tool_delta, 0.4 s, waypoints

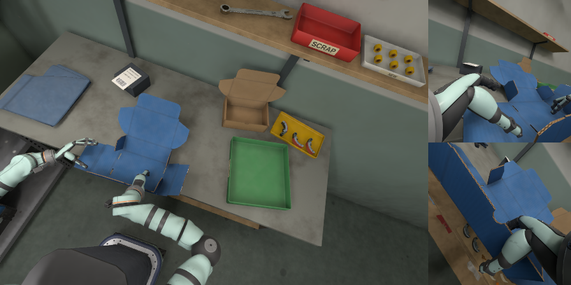R -163 894 193, 7 100 2, 11 -3 99, 78, tips 13 -4 104, 17 87 105, 3 87 105. L -374 850 302, 92 37 -15, -26 27 -93, 81, tips 13 10 103, 18 -85 105, 3 -89 105. Base. Camera 1757, 13 90 41, 99 -15 0

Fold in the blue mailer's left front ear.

R501496509505501500485t499500500i500500500m502481502 L513539499510493532500t501501500i500497499m500500500 B500500500
